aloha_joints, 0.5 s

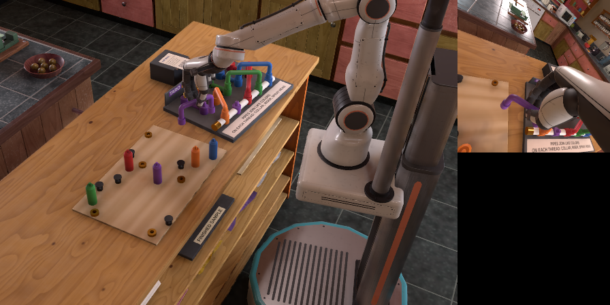R joints -10 -4 124 -57 50 67, 558 -2 165, 1 0 -100, 75 -67 1, 10, tips 21 52 176, 33 83 178, 9 83 177, -14 59 80, -31 59 73. Torso joints 511. Base. Camera 160 1437 1234, 15 -74 -65, -97 -23 5
[-0.181, -0.075, 2.172, -0.996, 0.880, 1.175, 0.07, 0.021, 0.052, 0.176, 0.033, 0.083, 0.178, 0.009, 0.083, 0.177, -0.014, 0.059, 0.080, -0.031, 0.059, 0.073, 0.511, 0.000, 0.000, 0.000]

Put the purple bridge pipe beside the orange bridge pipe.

[-0.012, -0.116, 2.154, -1.065, 1.090, 1.234, 0.00, 0.024, 0.082, 0.164, 0.031, 0.067, 0.172, 0.008, 0.068, 0.171, -0.014, 0.061, 0.079, -0.030, 0.059, 0.072, 0.511, 0.000, 0.000, 0.000]
